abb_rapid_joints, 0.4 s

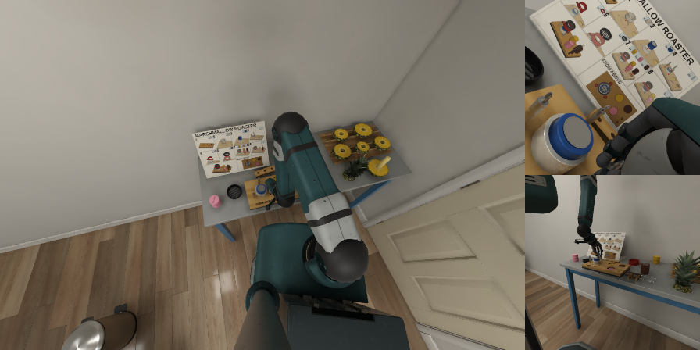R joints -24 70 128 -65 -8, 420 175 965, 18 -1 -98, 85 50 16, 3, tips 15 38 124, 21 55 125, 3 57 125. Torso joints 938. Base. Camera 5 180 1871, 48 5 -87, 10 -100 0
MoveAbsJ [-24.4,70.1,128.3,-64.7,-7.7], vmax, fine, tool0;
g_MoveTo 3.2;
Set_thumb [15.4,37.8,123.8];
Set_index [21.1,55.2,125.3];
Set_middle [3.4,56.9,125.0];
Set_torso [937.7];
Set_base [0.0,0.0,0.0];

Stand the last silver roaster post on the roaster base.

MoveAbsJ [-24.4,70.8,127.7,-64.8,-7.7], vmax, fine, tool0;
g_MoveTo 0.2;
Set_thumb [15.3,43.3,122.2];
Set_index [20.8,53.0,124.8];
Set_middle [3.8,53.0,123.2];
